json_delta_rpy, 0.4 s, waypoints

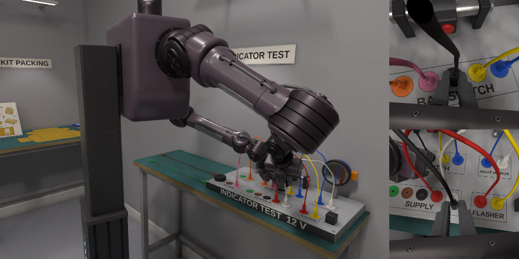R 476 -182 947, 55 28 -79, 43 -90 -1, 12. L 592 -49 857, 62 -3 -78, -2 -100 2, 12. Base. Camera -244 -800 1316, 48 85 -21, 87 -49 1

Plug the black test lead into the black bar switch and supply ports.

{"right": {"position": {"x": 0.8, "y": -0.1, "z": -0.3}, "rotation": {"roll": 0.0, "pitch": 0.1, "yaw": 0.0}, "grip": 0.00}, "left": {"position": {"x": -2.0, "y": 4.1, "z": -14.8}, "rotation": {"roll": 0.7, "pitch": 1.9, "yaw": -0.4}, "grip": 0.00}, "base": {"forward": 0.0, "left": 0.2, "turn_left": 0.0}}
